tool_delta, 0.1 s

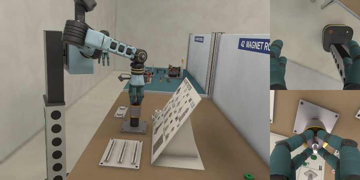R 19 320 1111, 0 100 1, -25 -1 97, 4, tips 19 -9 130, 19 11 130, -19 11 131, -19 -10 131. L -238 238 1873, 0 100 0, 41 0 -91, 112, tips 19 66 131, 19 -66 131, -19 -66 131, -19 66 131. Base. Camera 1314, 1 23 97, 100 -5 0

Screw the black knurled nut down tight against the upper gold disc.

R500500499500500568496t500506497i500490496m500487494r500512494 L500500500500500500500 B500500500
